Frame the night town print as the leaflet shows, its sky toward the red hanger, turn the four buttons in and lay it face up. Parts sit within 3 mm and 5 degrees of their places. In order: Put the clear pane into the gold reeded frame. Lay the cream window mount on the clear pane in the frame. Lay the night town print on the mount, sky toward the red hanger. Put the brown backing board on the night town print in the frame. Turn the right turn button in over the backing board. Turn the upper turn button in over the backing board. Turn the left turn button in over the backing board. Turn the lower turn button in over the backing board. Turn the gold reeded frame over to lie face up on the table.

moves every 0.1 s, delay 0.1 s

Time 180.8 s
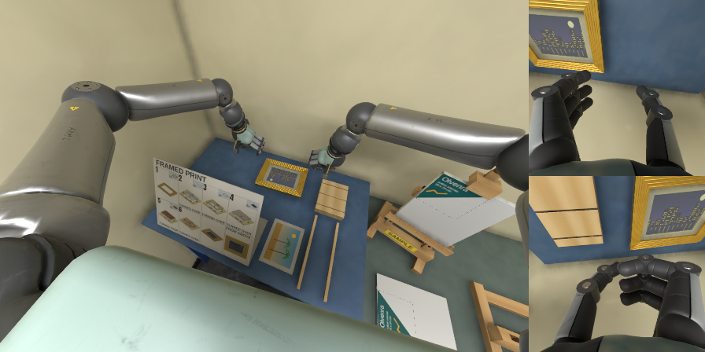C552 R558643370505593535406492534000t500500645i523511608m500511609r477511608e602552292 L480643399520594529408508537087t500550652i523445648m500445648r477445648e410554332 E515552

Li500494499m500494499r500494499
Lt500505497
Ri500500501r500500501
Rt500487505i500504513m500504513r500505513
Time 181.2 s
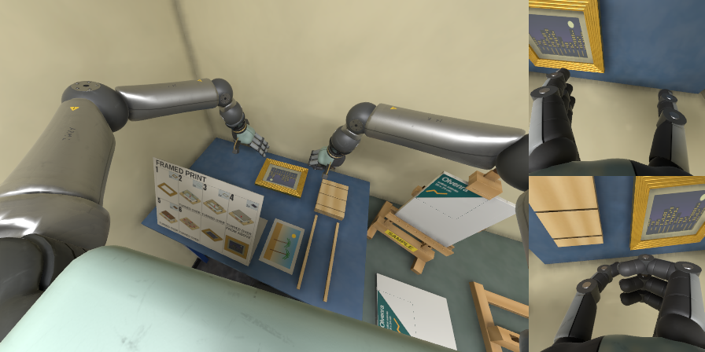C552 R558643370505593535406492534000t500500645i523511608m500511609r477511608e602552292 L480643399520594529408508537126t500574646i523426647m500426647r477426647e410554332 E515552

Rt500462508i500523532m500522532r500523532
Rt500442504i500548536m500548536r500548536
Rt500442497i500556522m500556522r500556522
Rt500456493
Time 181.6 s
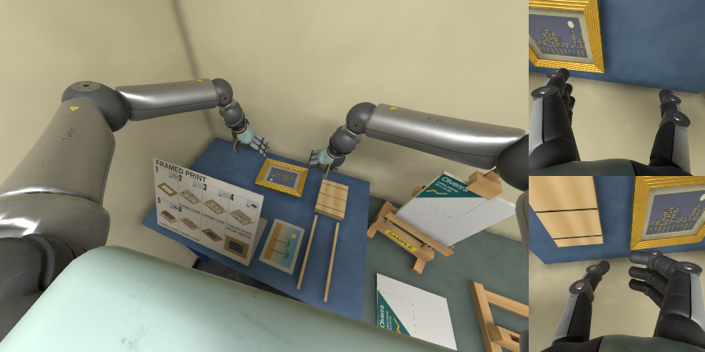C552 R558643370505593535406492534046t500470653i523534641m500533641r477534641e602552292 L480643399520594529408508537126t500575645i523426647m500426647r477426647e410554332 E515552

Rt500473493
Rt500486495i500506499m500506499r500506499
hold
hold
